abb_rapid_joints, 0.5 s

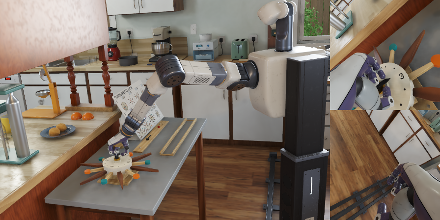R joints 103 70 -110 127 55 -63 67, 500 -270 1017, 0 0 -100, 100 0 0, 27, tips 16 18 107, 16 76 107, 6 44 74, -10 41 66, -22 39 60. L joints 48 115 -99 97 41 -18 87, 235 741 893, 1 2 -100, -57 -82 -2, 8, tips 18 -30 106, 18 -64 108, 6 -43 74, -10 -40 66, -21 -39 60. Torso joints 734. Base. Camera -1326 917 1593, 92 -24 -30, -28 -96 -8
T_ROB_R: MoveAbsJ [103.2,69.8,-109.5,126.8,55.3,-63.3,67.1], vmax, fine, tool0;
T_ROB_R: g_MoveTo 26.6;
T_ROB_R: Set_thumb [15.9,18.1,106.5];
T_ROB_R: Set_index [16.2,75.7,107.2];
T_ROB_R: Set_middle [6.2,43.7,74.2];
T_ROB_R: Set_ring [-9.8,40.6,66.2];
T_ROB_R: Set_little [-21.5,38.9,59.6];
T_ROB_L: MoveAbsJ [48.3,115.3,-98.8,96.6,41.2,-17.9,87.0], vmax, fine, tool0;
T_ROB_L: g_MoveTo 8.3;
T_ROB_L: Set_thumb [17.6,-30.2,106.4];
T_ROB_L: Set_index [18.0,-63.6,108.3];
T_ROB_L: Set_middle [6.3,-43.3,73.7];
T_ROB_L: Set_ring [-9.8,-40.0,66.0];
T_ROB_L: Set_little [-21.1,-39.0,59.7];
Set_torso [734.5];
Set_base [0.0,0.0,0.0];

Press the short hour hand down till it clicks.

T_ROB_R: g_MoveTo 26.5;
T_ROB_R: Set_index [16.2,75.8,107.2];
T_ROB_R: Set_middle [6.2,43.9,73.7];
T_ROB_R: Set_little [-21.4,38.9,59.6];
T_ROB_L: MoveAbsJ [47.0,114.2,-97.7,95.1,42.8,-17.4,86.1], vmax, fine, tool0;
T_ROB_L: g_MoveTo 8.5;
T_ROB_L: Set_thumb [17.5,-30.2,106.5];
T_ROB_L: Set_index [18.0,-63.0,108.2];
T_ROB_L: Set_middle [6.3,-44.1,73.4];
T_ROB_L: Set_ring [-9.9,-40.1,66.0];
T_ROB_L: Set_little [-20.9,-38.9,59.7];
Set_base [-0.1,0.0,0.0];
